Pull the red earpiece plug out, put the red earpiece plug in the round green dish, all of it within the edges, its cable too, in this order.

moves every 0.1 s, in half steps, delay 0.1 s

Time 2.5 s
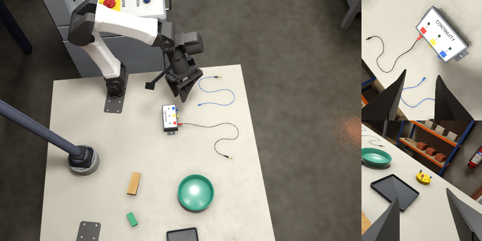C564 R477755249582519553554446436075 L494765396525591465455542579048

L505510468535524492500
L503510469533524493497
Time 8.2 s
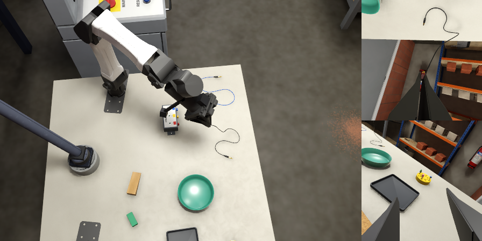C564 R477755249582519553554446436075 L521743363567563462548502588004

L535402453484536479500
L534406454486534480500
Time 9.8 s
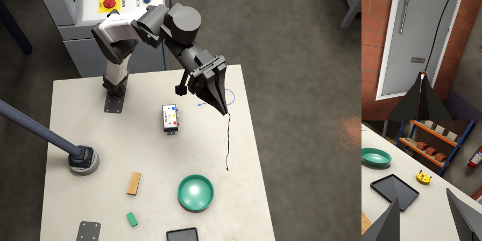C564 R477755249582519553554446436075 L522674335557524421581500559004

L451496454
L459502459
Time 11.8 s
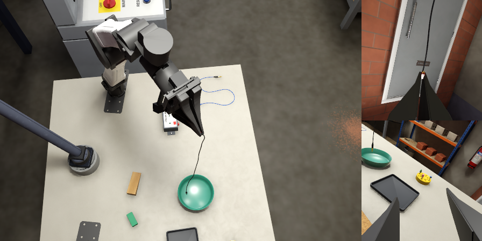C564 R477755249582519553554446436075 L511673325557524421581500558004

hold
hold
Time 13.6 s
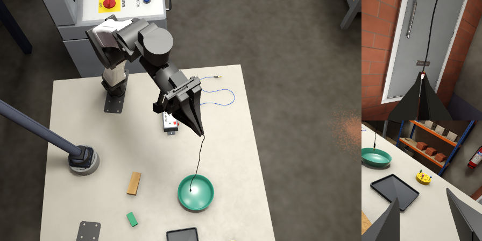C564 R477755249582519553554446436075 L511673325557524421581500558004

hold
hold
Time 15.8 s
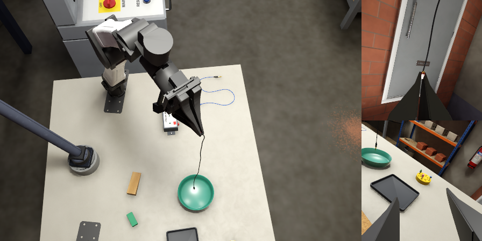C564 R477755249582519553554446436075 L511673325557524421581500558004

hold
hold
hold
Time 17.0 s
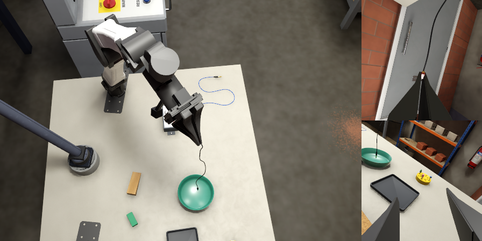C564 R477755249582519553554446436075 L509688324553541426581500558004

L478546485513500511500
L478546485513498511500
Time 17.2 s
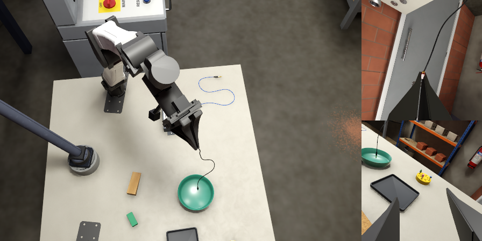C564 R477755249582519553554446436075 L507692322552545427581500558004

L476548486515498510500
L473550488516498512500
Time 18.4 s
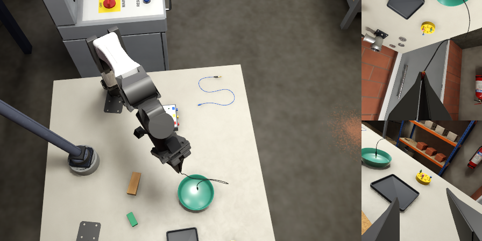C564 R477755249582519553554446436075 L496719318541570442581500558004

hold
hold
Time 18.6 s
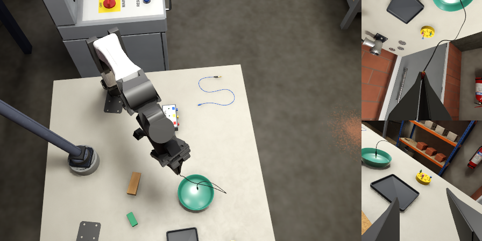C564 R477755249582519553554446436075 L496721318541571443581500558004

hold
hold
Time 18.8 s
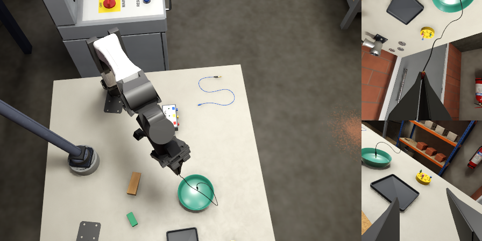C564 R477755249582519553554446436075 L496721318541571443582500558004

hold
hold
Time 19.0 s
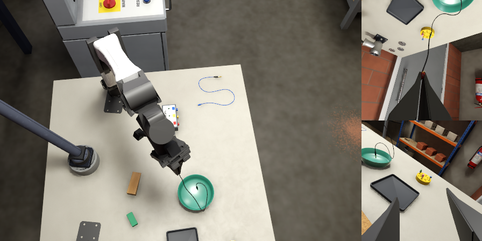C564 R477755249582519553554446436075 L496721318541571443582500558004

hold
hold
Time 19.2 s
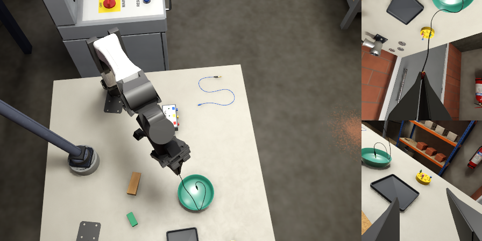C564 R477755249582519553554446436075 L496721318541571443582500558004

hold
hold
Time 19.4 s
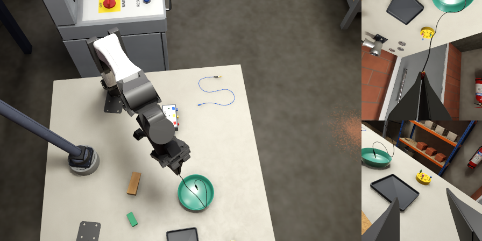C564 R477755249582519553554446436075 L496721318541571443582500558004

hold
hold
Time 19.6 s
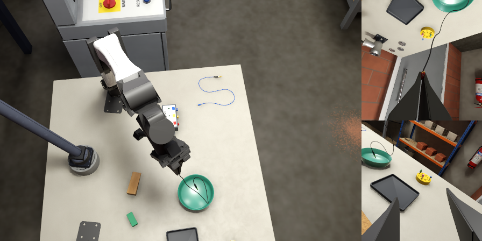C564 R477755249582519553554446436075 L496721318541571443582500558004

hold
hold
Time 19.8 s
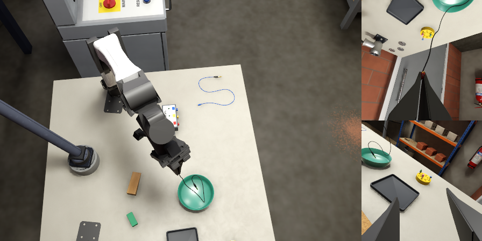C564 R477755249582519553554446436075 L496721318541571443582500558004

hold
hold
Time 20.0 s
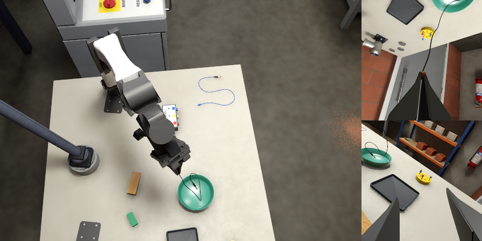C564 R477755249582519553554446436075 L496721318541571443582500558004

hold
hold
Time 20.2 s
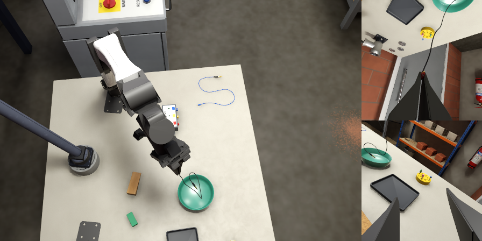C564 R477755249582519553554446436075 L496721318541571443582500558004

hold
hold
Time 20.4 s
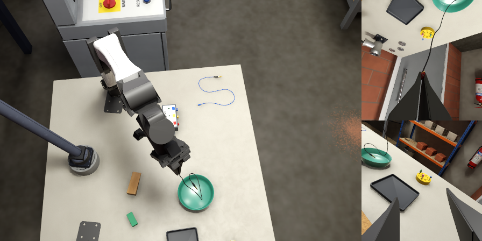C564 R477755249582519553554446436075 L496721318541571443582500558004

hold
hold
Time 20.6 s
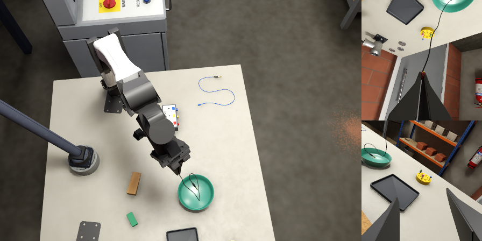C564 R477755249582519553554446436075 L496721318541571443582500558004

L498514501
L493530504
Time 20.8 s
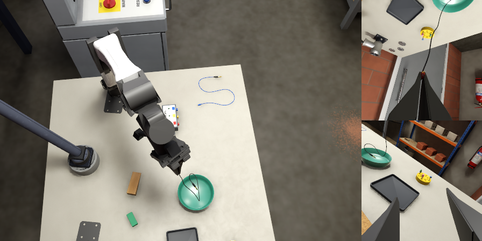C564 R477755249582519553554446436075 L496721318541571443582500558004

L489542509
L488544511
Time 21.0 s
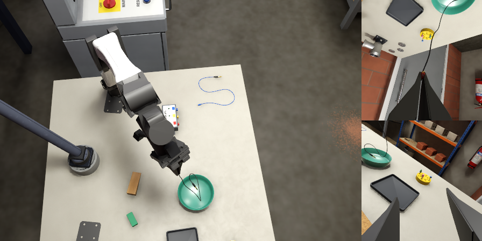C564 R477755249582519553554446436075 L495725318541571443581500558004

L486546512
L488548511
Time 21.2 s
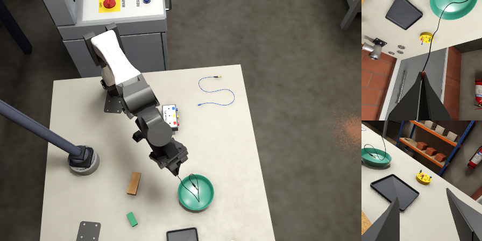C564 R477755249582519553554446436075 L494729320541571443581500558004

L492550509
L497550506
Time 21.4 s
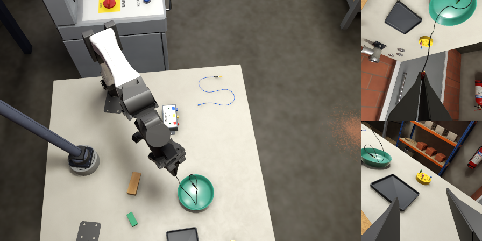C564 R477755249582519553554446436075 L493734321541571443582500558004

L502550503
L505548502
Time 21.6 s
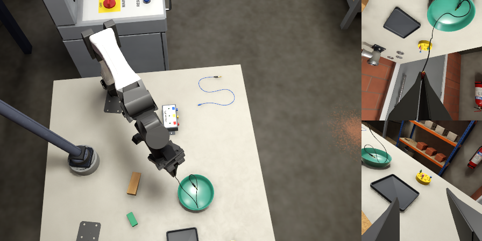C564 R477755249582519553554446436075 L492739321541571443581500558004

L506548499500498500500
L508550498
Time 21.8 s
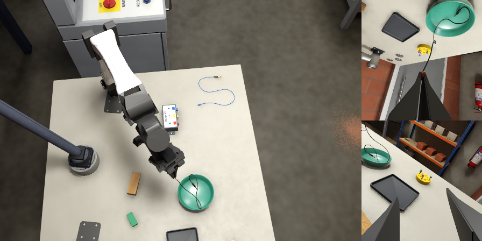C564 R477755249582519553554446436075 L493744321541571443581500558004

L508548498
L507544501
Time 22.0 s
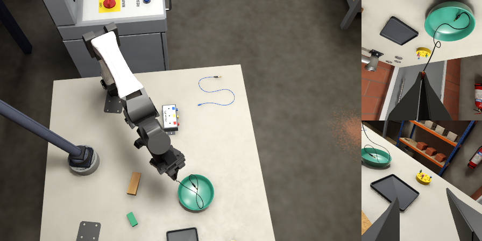C564 R477755249582519553554446436075 L493748321541571443581500559004

L504528500
hold
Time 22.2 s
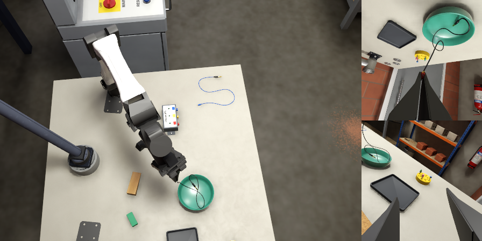C564 R477755249582519553554446436075 L494752322542571444581500559004

hold
hold
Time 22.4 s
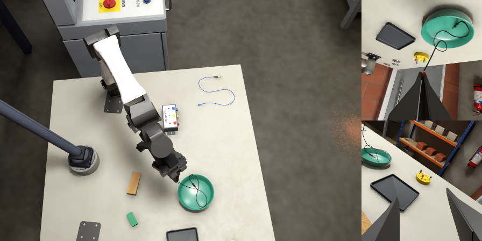C564 R477755249582519553554446436075 L494753322542571444581500559004

hold
hold
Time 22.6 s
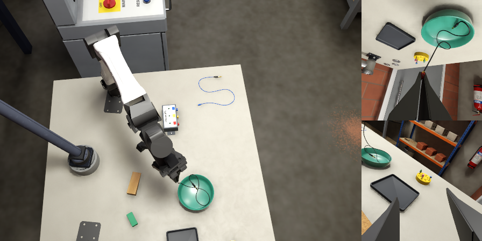C564 R477755249582519553554446436075 L494753322542571444581500559004

hold
L510522494501502502500
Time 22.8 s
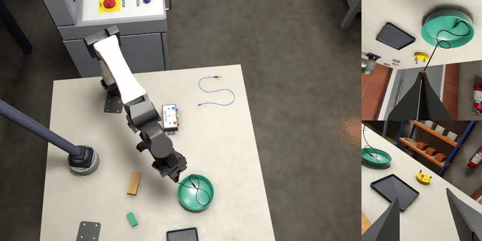C564 R477755249582519553554446436075 L494753322542571444581500559004

L519540489
L524552486501500502500
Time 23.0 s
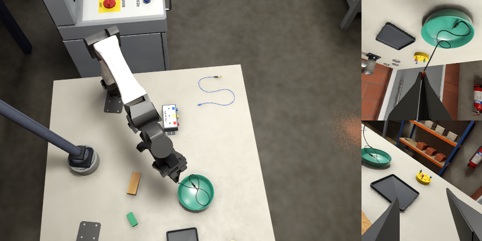C564 R477755249582519553554446436075 L495755321541572444581500559004

L524552486501500502500
L524554486
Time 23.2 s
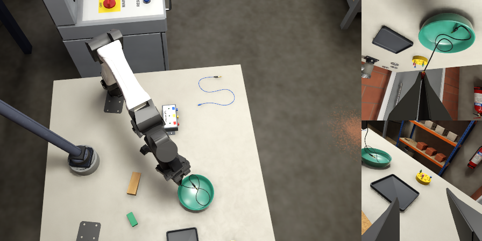C564 R477755249582519553554446436075 L497760320541572444581500559004

L524554489503502501500
L522550490504502503500
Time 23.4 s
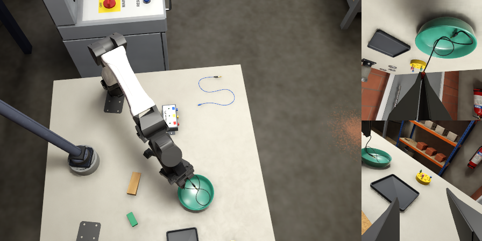C564 R477755249582519553554446436075 L499765319540573445581500559004

L520548491505502504500
L521544488505500504500
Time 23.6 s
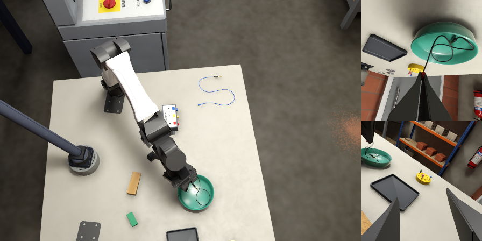C564 R477755249582519553554446436075 L501770318539574446581500559004

L521542488506500503500
L519544489507500505500
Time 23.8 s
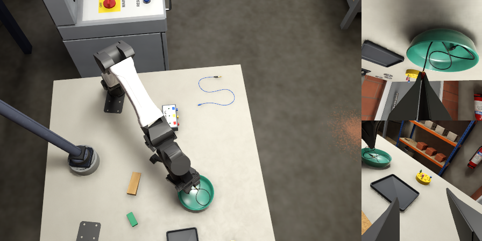C564 R477755249582519553554446436075 L503774317538576448581500559004

L514544492508502507500
L510542497511502508500
